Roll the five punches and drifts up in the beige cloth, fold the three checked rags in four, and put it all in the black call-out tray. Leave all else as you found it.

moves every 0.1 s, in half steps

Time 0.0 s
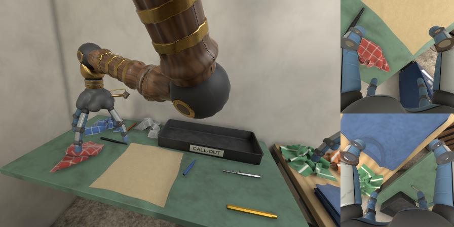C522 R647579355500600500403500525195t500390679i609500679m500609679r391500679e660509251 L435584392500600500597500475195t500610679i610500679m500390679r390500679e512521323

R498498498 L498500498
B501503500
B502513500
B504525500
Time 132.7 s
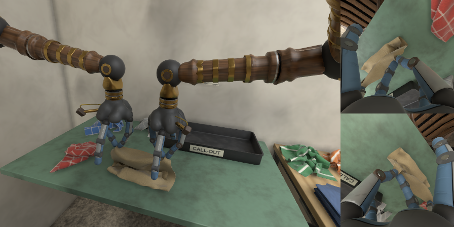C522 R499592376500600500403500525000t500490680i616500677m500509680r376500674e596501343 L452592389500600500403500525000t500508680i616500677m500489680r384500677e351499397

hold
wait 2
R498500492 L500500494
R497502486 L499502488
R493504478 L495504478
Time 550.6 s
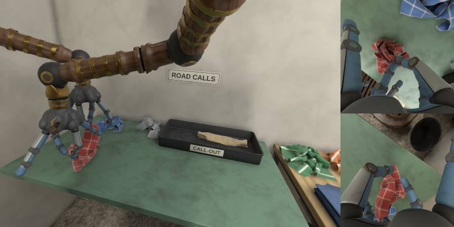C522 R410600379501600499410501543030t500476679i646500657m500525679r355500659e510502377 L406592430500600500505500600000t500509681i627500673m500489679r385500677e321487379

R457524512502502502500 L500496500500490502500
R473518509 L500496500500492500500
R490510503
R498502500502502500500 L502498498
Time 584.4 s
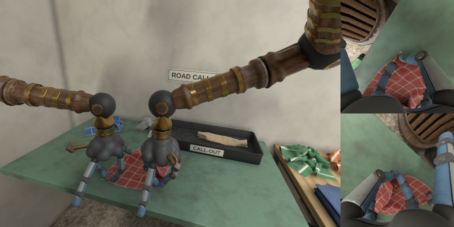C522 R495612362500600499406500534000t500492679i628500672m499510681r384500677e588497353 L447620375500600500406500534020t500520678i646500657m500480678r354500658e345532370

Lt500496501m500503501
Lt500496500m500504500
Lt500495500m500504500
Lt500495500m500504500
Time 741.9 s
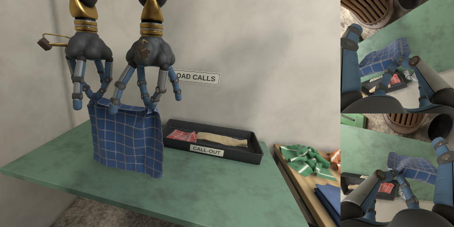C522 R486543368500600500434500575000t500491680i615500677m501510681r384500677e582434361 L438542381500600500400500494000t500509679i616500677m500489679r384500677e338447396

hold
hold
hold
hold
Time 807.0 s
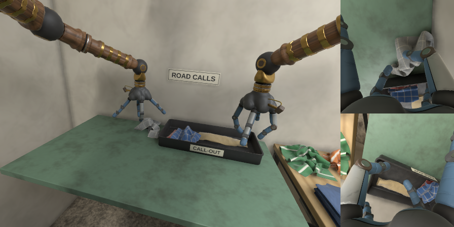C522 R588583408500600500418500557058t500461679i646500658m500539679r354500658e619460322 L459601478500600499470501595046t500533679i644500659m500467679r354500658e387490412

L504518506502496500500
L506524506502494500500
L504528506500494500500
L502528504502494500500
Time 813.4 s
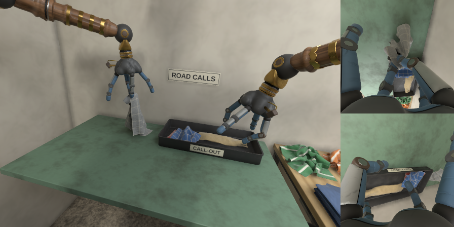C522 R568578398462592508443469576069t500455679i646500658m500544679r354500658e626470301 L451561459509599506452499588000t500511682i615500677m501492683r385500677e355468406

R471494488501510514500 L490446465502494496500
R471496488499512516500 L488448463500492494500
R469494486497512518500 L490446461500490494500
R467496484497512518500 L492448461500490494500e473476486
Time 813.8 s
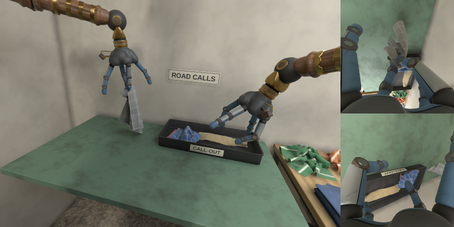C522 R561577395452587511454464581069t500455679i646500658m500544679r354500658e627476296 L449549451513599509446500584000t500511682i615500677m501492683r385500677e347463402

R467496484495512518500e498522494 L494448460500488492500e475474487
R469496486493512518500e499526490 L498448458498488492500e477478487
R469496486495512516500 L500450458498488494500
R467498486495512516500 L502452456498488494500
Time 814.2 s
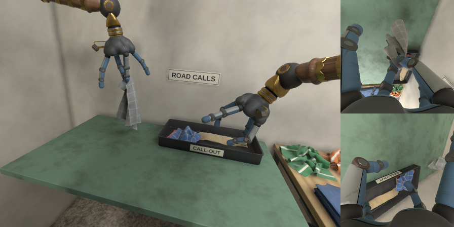C522 R554576392442581513467463587069t500455679i646500658m500544679r354500658e627481291 L449538443517598510439503579000t500511682i615500677m501492683r385500677e341457398

R467496486495512518500 L505452454500488492500
R467496484493512518500 L507454454500488492500
R465496484493512518500 L509456454500490494500e488480491
R463496486495512518500 L509456452498488494500e488480491
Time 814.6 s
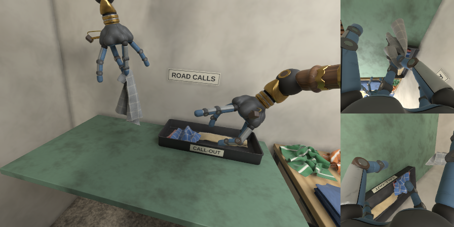C522 R546576390433573515480464591069t500455679i646500658m500544679r354500658e626488287 L451528433521597513432505573000t500511682i615500677m501492683r385500677e336452395

R463498486495512520500 L509458450498486492500e487484489
R463496486493514522500 L511462449501486490500e489486489
R461496486491516524500 L511464447501484490500
R459496486489516523500 L509470446499484490500
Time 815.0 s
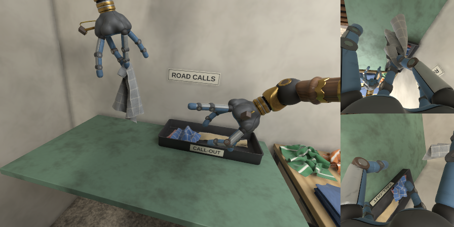C522 R538575387424562519497468595069t500455679i646500658m500544679r354500658e624496281 L454520422526595516424510564000t500511682i615500677m501492683r385500677e333448392

R457496488485514523500e488536493 L511474447499486490500
R457496490483512523500e488532499 L511476447498486492500
R456496492483512523500e486538495 L511478449498486492500
R460496492485514523500e484540491 L513482449499486490500
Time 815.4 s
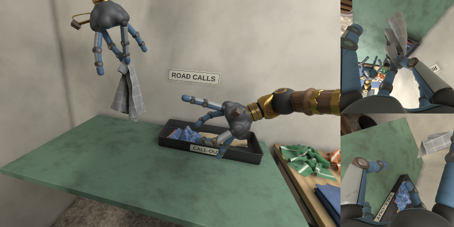C522 R528574385416550519511481598069t500455679i646500657m500544679r354500658e622504279 L457515410531593519418516555000t500511682i615500677m501492683r385500677e331447391

R460496492485514525500e482540491 L513484449497486490500
R462494492483512525500e480540493 L513486453497486490500
R466496494483512523500 L512490457499488490500
R474498497487510517500 L512494467498490492500
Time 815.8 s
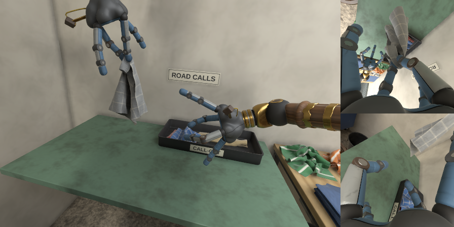C522 R520573384410537522523497597069t500455679i646500658m500544679r354500658e618512276 L460513401535591521414523546000t500511682i615500677m501492683r385500677e331447391

R480496497491506512500 L507498478498494496500
L503498488
R496498498500500502500
L498498498500500498500
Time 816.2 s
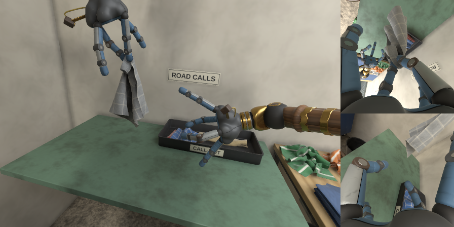C522 R518572384409535523525500597069t500455679i646500657m500544679r354500658e616515275 L461512399536591521414524544000t500511682i615500677m501492683r385500677e332447391

hold
hold
hold
hold
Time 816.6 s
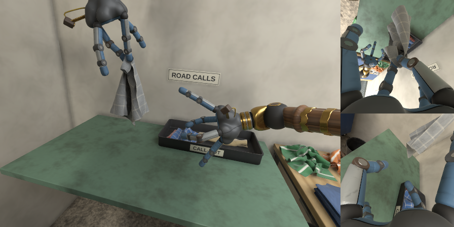C522 R518572384409534523524500597069t500455679i646500658m500544679r354500658e616515275 L461512399537591521414524544000t500511682i615500677m501492683r385500677e331448391

hold
hold
hold
hold
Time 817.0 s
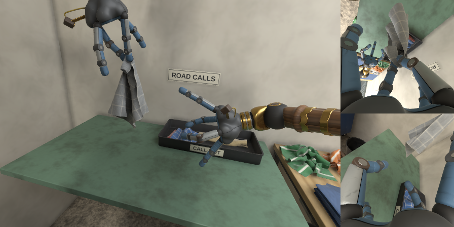C522 R518572384409534523524500597069t500455679i646500657m500544679r354500658e616515275 L461512399537591521414524544000t500511682i615500677m501492683r385500677e331448391

hold
hold
hold
hold
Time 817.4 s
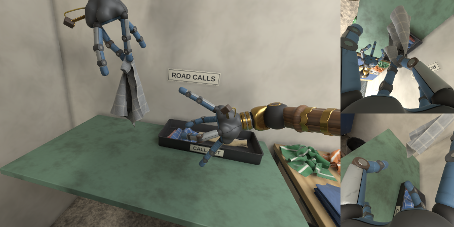C522 R518572384409534523524500597069t500455679i646500658m500544679r354500658e616515275 L461512399537591521414524544000t500511682i615500677m501492683r385500677e331448391

hold
hold
hold
hold
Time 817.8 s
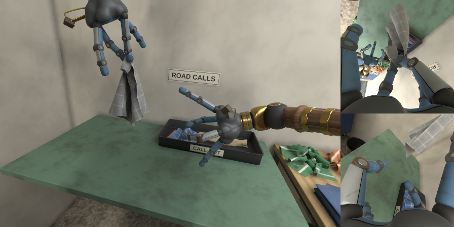C522 R518572384409534523524500597069t500455679i646500658m500544679r354500658e616515275 L461512399537591521414524544000t500511682i615500677m501492683r385500677e331448391

hold
hold
hold
hold
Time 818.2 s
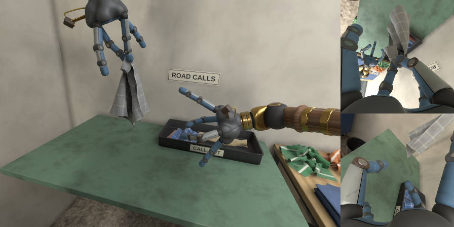C522 R518572384409534523524500597069t500455679i646500658m500544679r354500658e616515275 L461512399537591521414524544000t500511682i615500677m501492683r385500677e331448391

hold
hold
hold
hold
hold
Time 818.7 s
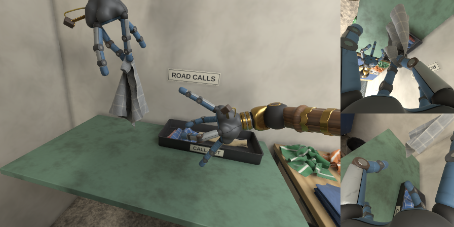C522 R518572384409534523524500597069t500455679i646500657m500544679r354500658e616515275 L461512399537591521414524544000t500511682i615500677m501492683r385500677e331448391

hold
hold
hold
hold
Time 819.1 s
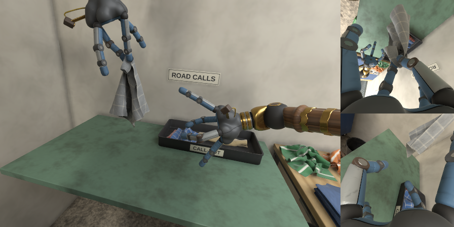C522 R518572384409534523524500597069t500455679i646500657m500544679r354500658e616515275 L461512399537591521414524544000t500511682i615500677m501492683r385500677e331448391

hold
hold
hold
hold
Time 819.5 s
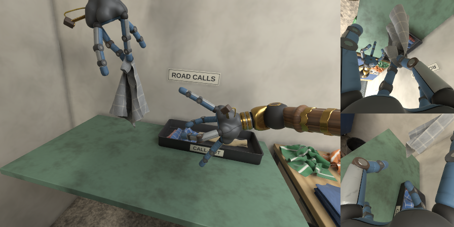C522 R518572384409534523524500597069t500455679i646500657m500544679r354500658e616515275 L461512399537591521414524544000t500511682i615500677m501492683r385500677e331448391

hold
hold
hold
hold
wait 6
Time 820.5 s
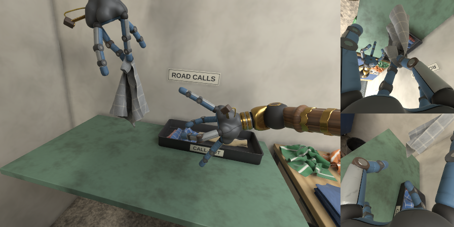C522 R518572384409534523524500597069t500455679i646500657m500544679r354500658e616515275 L461512399537591521414524544000t500511682i615500677m501492683r385500677e331448391

R494496500t500501500m500499500 L500500500500504500500
R490494499500500502500t500504498i498500501m500494498r501500501 L500500502500510500500
R486490501t500503500i500500499m500497500r501500500 L498498504500518500500
R484488503502502504500t500503499i499500500m500496499 L498498506500524500500e494508494
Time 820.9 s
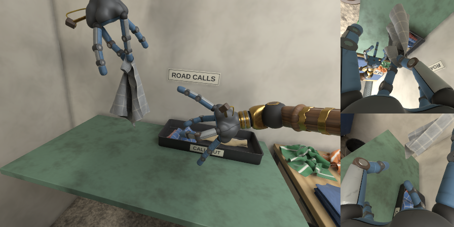C522 R516571385409533523525501597063t500458678i645500658m500541678r356500659e616515275 L461512400538591517419524553000t500511682i615500677m501492683r385500677e330449390

R482488503t500505499i497500503m500493498r503500502 L500498508500526500500
R482488501502500504500t500501500i501500500m500499500r497500497 L500498508500526500500
R480488503502500504500t500503499i500500501m500495498r496500497 L500498506500526500500
R480488503502500504500t500498501i502500498m500504501r497500497 L500500506500526500500
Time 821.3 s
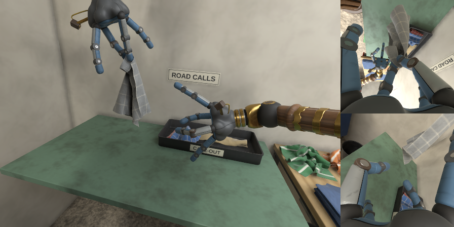C522 R512568386408530524525500597056t500461678i645500658m500537677r359500662e615517276 L462512402541591509431524568000t500511682i615500677m501492683r385500677e329452390

R480488503502500504500m500503501r495500496e495506512 L500500508500526500500e500514502
R480488503502500504500m500504502r496500496e495506512 L500500508500526498500e502512502
R480490503502500504500e495508510 L502498506500526498500
R482490503t500502500m500499500e494510508 L502498506500526500500
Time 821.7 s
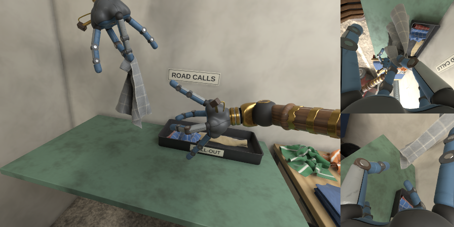C522 R508566387407527524525500597061t500460679i641500662m500541679r355500658e614519277 L462512403542591501447525581000t500511682i615500677m501492683r385500677e329455390

R482490503502500504500t500501500m500498499r499500500e494512508 L500498508500526500500
R480490503t500505499i503500497m500492498r503500503 L502498506500526500500
R480490503502502504500t500499500i505500495m500499500r500500501 L502498506502526500500
R480490503502502504500t500503499i504500496m500495499r502500501 L502500508502526500500
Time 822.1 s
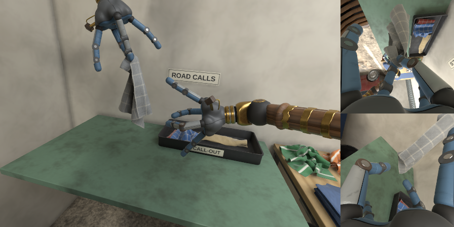C522 R504564388406524525526500597055t500462678i640500663m500536678r356500660e613521278 L463512405542591492464524590000t500511682i615500677m501492683r385500677e331458392

R480492501500500504500t500500501i506500495m500501501r498500498 L502500506500526500500
R480490503500500504500t500502499i505500495m500497499r499500499 L502498508500526500500
R480490503502500504500t500506498i502500498m500492497r505500504 L502498508500526500500e521510517
R478492503502500504500t500500501i503500497m500501501r499500500 L502498506500526500500e519504515
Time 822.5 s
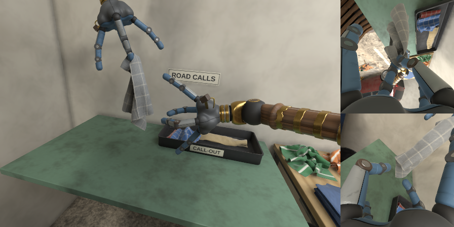C522 R500562389406521525525500597046t500466677i643500660m500532676r357500660e611523280 L463512407539591484483524596000t500511682i615500677m500492683r385500677e334461394

R478492503502500504500 L502498506500526500500
R480492503502500504500 L502498506500526500500
R480492503m500503501 L502498508500526500500
R480492503502500504500t500499500 L504500506500526500500
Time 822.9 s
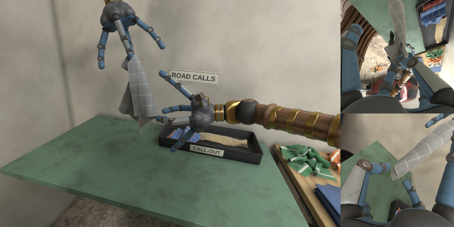C522 R496561390405519525525500597053t500463679i645500658m500536679r354500658e609525282 L463512409536591477501525597000t500510682i615500677m500492683r385500677e339463397

R482494501 L502500504502520500500
R488496499 L500498502502514500500e514496509
hold
hold
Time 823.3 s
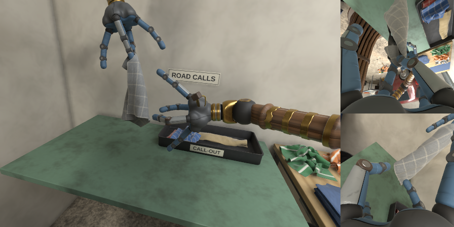C522 R493560390405518525525500597055t500462679i646500658m500537679r354500658e608527282 L464512410533591474512524596000t500510682i615500677m500492683r385500677e341463399

hold
hold
hold
hold
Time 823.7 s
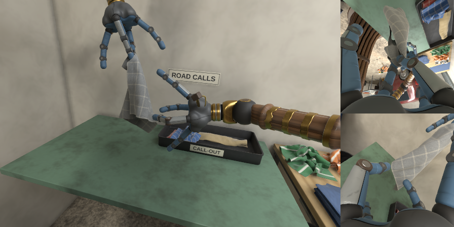C522 R493560390405517525525500597055t500462679i646500658m500537679r354500658e608527282 L464512410533591474511524596000t500510682i615500677m500492683r385500677e341463399

hold
R498498498
hold
hold
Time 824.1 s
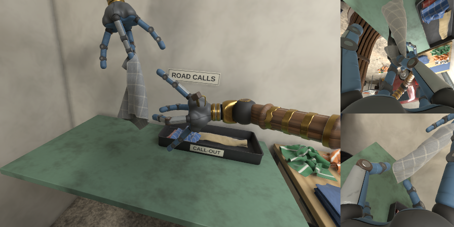C522 R493560390405517525525500597055t500462679i646500658m500537679r354500658e608527282 L464512410533591474511524596000t500510682i615500677m500492683r385500677e341463399

hold
hold
hold
R500500498
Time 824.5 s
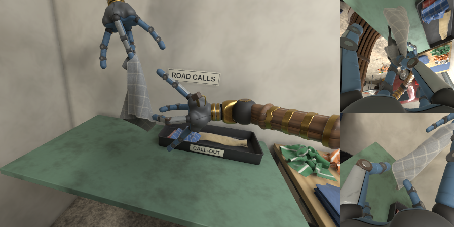C522 R493560391405517525525500597055t500462679i646500658m500537679r354500658e608527282 L464512410533591474511524596000t500510682i615500677m500492683r385500677e341463399

hold
hold
hold
hold
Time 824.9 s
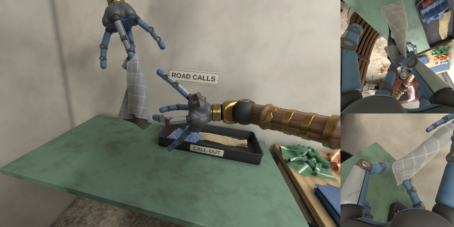C522 R493560391405517525525500597055t500462679i646500658m500537679r354500658e608527282 L464512410533591474511524596000t500510682i615500677m500492683r385500677e341463399

hold
hold
hold
hold
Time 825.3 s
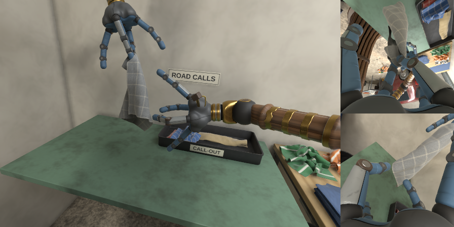C522 R493560391405517525525500597055t500462679i646500658m500537679r354500658e608527282 L464512410533591474511524596000t500510682i615500677m500492683r385500677e341463399

hold
hold
hold
hold
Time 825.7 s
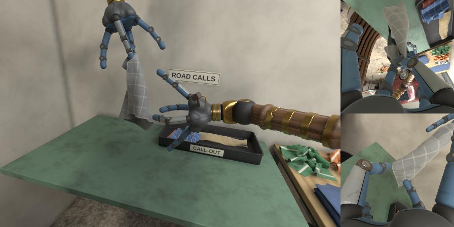C522 R493560391405517525525500597055t500462679i646500658m500537679r354500658e608527282 L464512410533591474511524596000t500510682i615500677m500492683r385500677e341463399

hold
hold
hold
hold
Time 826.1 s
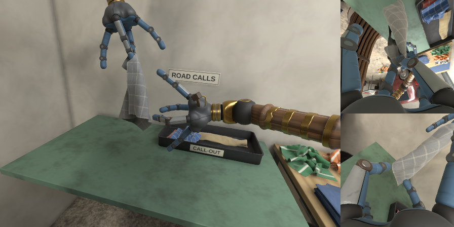C522 R493560391405517525525500597055t500462679i646500658m500537679r354500658e608527282 L464512410533591474511524596000t500510682i615500677m500492683r385500677e341463399

hold
hold
hold
hold
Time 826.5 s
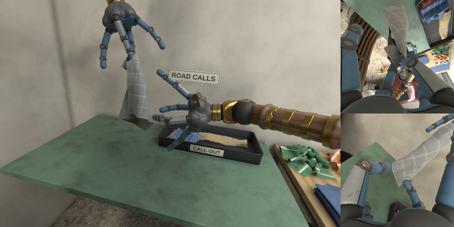C522 R493560391405517525525500597055t500462679i646500658m500537679r354500658e608527282 L464512410533591474511524596000t500510682i615500677m500492683r385500677e341463399

hold
hold
hold
hold
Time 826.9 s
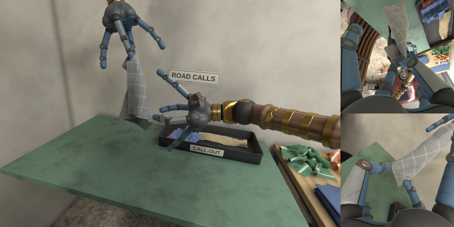C522 R493560391405517525525500597055t500462679i646500658m500537679r354500658e608527282 L464512410533591474511524596000t500510682i615500677m500492683r385500677e341463399

hold
hold
hold
hold
hold
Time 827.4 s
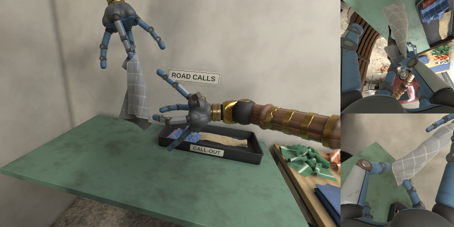C522 R493560391405517525525500597055t500462679i646500658m500537679r354500658e608527282 L464512410533591474511524596000t500510682i615500677m500492683r385500677e341463399

hold
hold
hold
hold
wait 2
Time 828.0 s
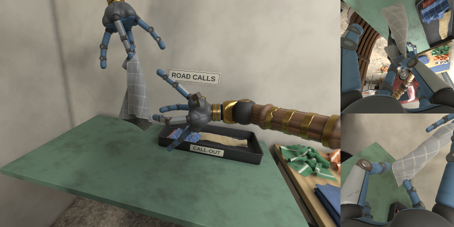C522 R493560391405517525525500597055t500462679i646500658m500537679r354500658e608527282 L464512410533591474511524596000t500510682i615500677m500492683r385500677e341463399

R498498494500504500500t500503499m500497499
R497498490500510500500t500506498i497500503m500492498r503500503e503500482
R493500486500518500500t500502499i501500500m500497499r500500501e504502466
R491500483500524500500t500499501m500501501r499500500e502502456
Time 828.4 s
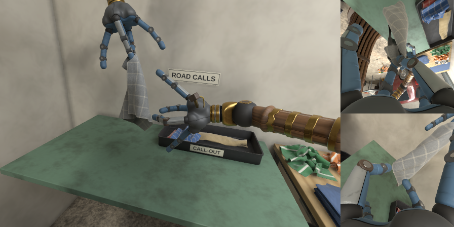C522 R492560389407517532533500595046t500467678i645500659m500532678r355500659e609527278 L464512410533591474511524596000t500510682i615500677m500492683r385500677e341463399

R491498481500526500500e502498456
R491498483500526500500t500499501e502496462
R489500485500526500500e502496470
R489500487500526500500e505492480
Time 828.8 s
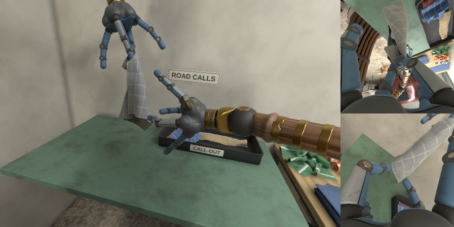C522 R491560387415517550551500586051t500464679i645500658m500535679r354500658e609526268 L464512410533591474511524596000t500510682i615500677m500492683r385500677e341463399

R489500489500526500500e508488492
R488500491500526500500e512482507
R484500495500526500500e513482523
R482500497500526500500e512484539
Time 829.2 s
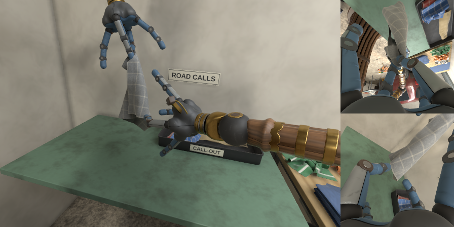C522 R488560386427517566567500574051t500464679i645500658m500535679r354500657e612522269 L464512410533591474511524596000t500510682i615500677m500492683r385500677e341463399

R480504501500526500500e507490550
R476500503502526500500
R474502503500526500500
R472504502500524500500
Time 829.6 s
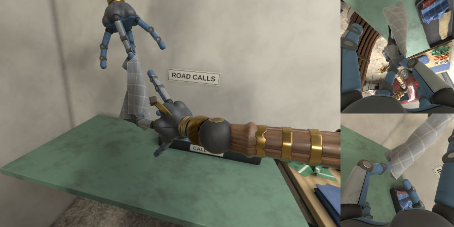C522 R484561387441517579580500560051t500464679i645500658m500535679r354500657e611523279 L464512410533591474511524596000t500510682i615500677m500492683r385500677e341463399

R474504507500518500500
R475504511500512500500
R481502519
R487502523500502500500
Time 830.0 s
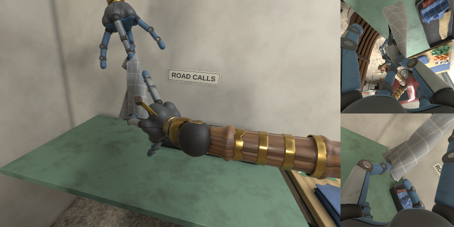C522 R479562390449517584585500552051t500464679i645500658m500535679r354500657e606530285 L464512410533591474511524596000t500510682i615500677m500492683r385500677e341463399

R491502520500502500500
R493500514
R496498506
hold
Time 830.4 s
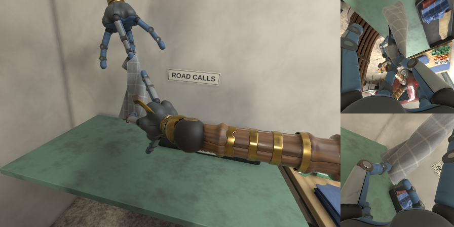C522 R477563394450517585586501551051t500464679i645500658m500535679r354500657e604531289 L464512410533591474511524596000t500510682i615500677m500492683r385500677e341463399

hold
hold
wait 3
Rt500501500m500499500
Rt500506500m500495500
